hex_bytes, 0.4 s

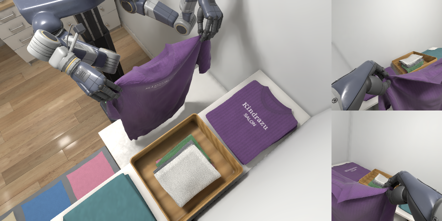R -170 603 318, 49 87 0, 61 -34 -71, 0, tips 13 56 117, 23 58 126, 3 60 127, -13 51 122, -28 52 109. L 133 603 540, -15 87 -47, -48 35 80, 0, tips 17 -47 121, 21 -59 126, 4 -55 124, -12 -52 122, -28 -54 110. Base. Camera 1286, 0 93 37, 100 0 0

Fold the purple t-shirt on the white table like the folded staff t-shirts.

7E782581E807802804FFF8008008008008008008008008008008008008008008007F47D8820800800800FFF8008008008008008008008008008008008008008008006DE8107FA
